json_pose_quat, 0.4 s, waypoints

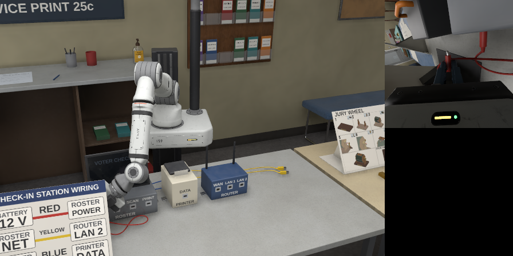R 667 -301 102, 14 -78 -61, -7 61 -79, 11. Base. Camera 1823 -50 920, -91 9 -40, 10 100 1
{"arm": {"position": [0.667, -0.301, 0.102], "rotation": [0.047, -0.065, 0.895, -0.440], "gripper": 0.011}, "base": [0.000, 0.000, 0.000]}

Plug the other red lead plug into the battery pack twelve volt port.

{"arm": {"position": [0.664, -0.348, 0.076], "rotation": [0.016, -0.095, 0.882, -0.461], "gripper": 0.000}}
